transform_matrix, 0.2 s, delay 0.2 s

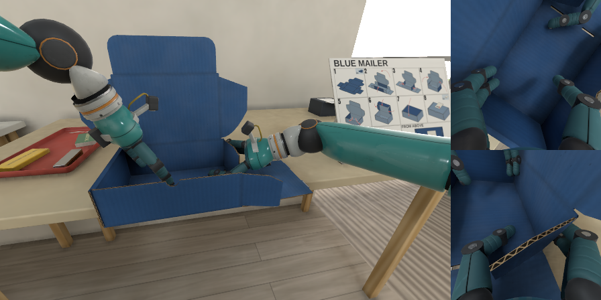R 600 -67 820, 32 86 -40, 94 -24 24, 49, tips 0 -26 143, 12 42 147, -12 39 147. L 556 65 854, 24 -33 -91, -84 -53 -3, 92, tips 0 54 145, 12 -56 147, -12 -53 147. Base. Head -11 26. Camera 198 -18 1061, 88 -17 -44, -19 -98 0
right matrix: -0.110 0.941 0.320 0.600 0.453 -0.239 0.859 -0.067 0.885 0.239 -0.400 0.820; gripper: 0.049; thumb: 0.000 -0.026 0.143; index: 0.012 0.042 0.147; middle: -0.012 0.039 0.147
left matrix: 0.479 -0.844 0.240 0.556 -0.779 -0.535 -0.327 0.065 0.405 -0.030 -0.914 0.854; gripper: 0.092; thumb: 0.000 0.054 0.145; index: 0.012 -0.056 0.147; middle: -0.012 -0.053 0.147
base: 0.000 0.000 0.000
head: -0.191 0.454

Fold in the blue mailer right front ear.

right matrix: -0.109 0.942 0.319 0.597 0.454 -0.238 0.859 -0.068 0.885 0.238 -0.401 0.820; gripper: 0.100; thumb: 0.000 -0.071 0.142; index: 0.012 0.047 0.146; middle: -0.012 0.047 0.147
left matrix: 0.485 -0.841 0.240 0.550 -0.776 -0.540 -0.326 0.062 0.404 -0.028 -0.914 0.823; gripper: 0.091; thumb: 0.000 0.054 0.146; index: 0.012 -0.054 0.147
